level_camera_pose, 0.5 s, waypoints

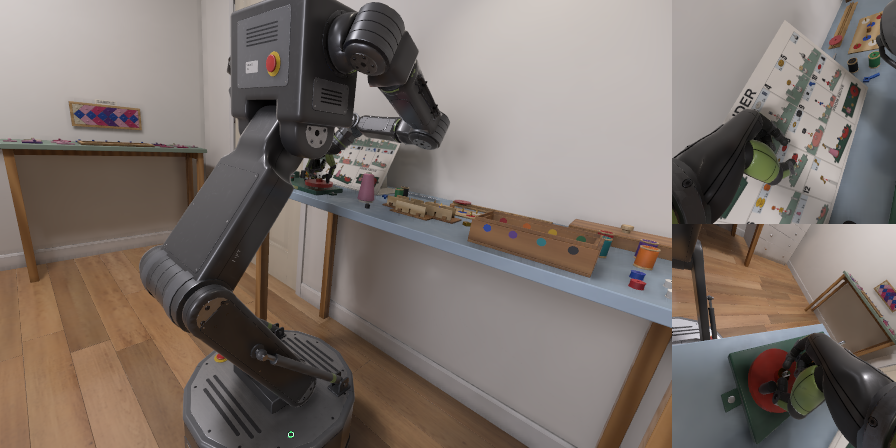R -44 164 1089, 0 100 -1, -100 0 7, 6, tips 17 32 106, 18 62 109, 6 44 66, -10 42 59, -22 40 54. L 15 10 1319, 0 100 1, -99 1 -11, 13, tips 15 -27 124, 15 -67 125, 6 -44 74, -10 -41 66, -21 -40 60. Base. Camera 1005, 3 28 96, 100 -9 0
R489541522500600499400500507006t500500500i500500500m500500500r500500500l500500500 L504502580500600501401501489013t500500500i500500500m500500500r500500500l500500500 B500500500

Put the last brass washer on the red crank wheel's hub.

R489541522500600499400500507015t500494500i500507500r500499501 L504502580500600501401500489012l500500499
